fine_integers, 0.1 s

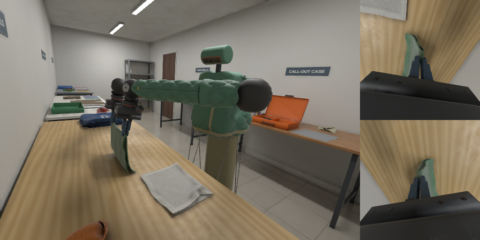R 720 -274 1003, 18 -5 -98, -95 24 -19, 5. L 779 -41 1004, 18 -4 -98, 95 -24 19, 6. Base. Camera 1166 644 1264, -72 -65 -24, -68 74 6
71993,-27403,100289,-18555,23761,-2275,452,77931,-4135,100369,23548,18418,1783,613,0,0,0

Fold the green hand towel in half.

72896,-27726,99206,-18396,23567,-2638,0,78774,-4311,99189,23318,18253,2027,715,-3,-1,-3
